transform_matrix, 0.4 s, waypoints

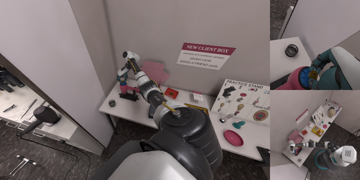R 551 -415 203, 0 1 -100, 48 88 1, 14, tips 13 31 124, 24 59 125, 6 61 125, -10 40 60, -21 40 54. Base. Head -45 47. Camera 49 -62 738, 48 -48 -73, -71 -71 0
matrix: -0.876 0.482 0.004 0.551 0.482 0.876 0.007 -0.415 0.000 0.008 -1.000 0.203; gripper: 0.014; thumb: 0.013 0.031 0.124; index: 0.024 0.059 0.125; middle: 0.006 0.061 0.125; ring: -0.010 0.040 0.060; little: -0.021 0.040 0.054
base: 0.000 0.000 0.000
head: -0.788 0.817

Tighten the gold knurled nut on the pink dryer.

matrix: -0.762 0.648 0.003 0.551 0.648 0.762 0.008 -0.415 0.003 0.008 -1.000 0.203; gripper: 0.000; thumb: 0.018 0.051 0.117; index: 0.022 0.049 0.122; middle: 0.006 0.053 0.121; ring: -0.010 0.041 0.058; little: -0.021 0.041 0.052
head: -0.785 0.814
